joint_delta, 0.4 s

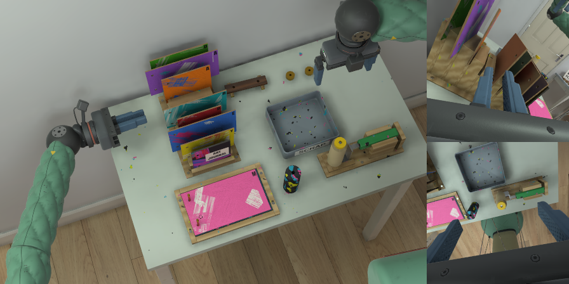R joints 101 40 -78 117 -74 103 -101, 634 -92 362, 0 0 -100, 0 -100 0, 110. L joints 72 66 -89 87 -2 66 -85, 790 374 125, 5 -100 -3, -93 -6 37, 16. Torso joints 613. Base. Camera -30 371 1708, 40 -9 -91, -30 -95 -4

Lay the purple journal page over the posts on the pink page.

R500500500501500500500500 L503437533407491541373500 B500500500
